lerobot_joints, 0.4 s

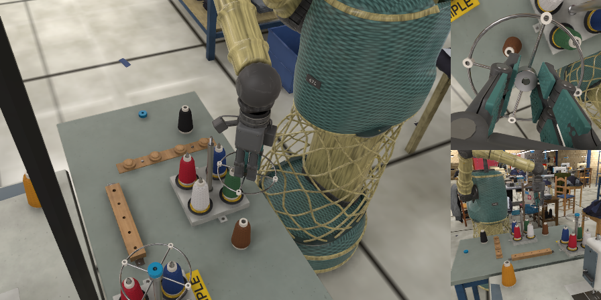R joints 133 2 59 92 -44 -68 124, 662 203 257, 1 1 -100, -83 -55 -1, 25. Torso joints 532. Base. Camera 1147 662 980, -47 -52 -71, -78 62 6
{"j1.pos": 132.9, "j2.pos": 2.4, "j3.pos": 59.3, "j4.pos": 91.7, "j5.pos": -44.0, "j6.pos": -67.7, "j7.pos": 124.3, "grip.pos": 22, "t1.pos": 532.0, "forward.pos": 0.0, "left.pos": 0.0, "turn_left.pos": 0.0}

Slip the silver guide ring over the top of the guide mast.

{"j1.pos": 136.5, "j2.pos": 11.9, "j3.pos": 57.5, "j4.pos": 98.5, "j5.pos": -44.9, "j6.pos": -69.6, "j7.pos": 122.0, "grip.pos": 17, "t1.pos": 532.1, "forward.pos": 0.0, "left.pos": 0.0, "turn_left.pos": 0.0}
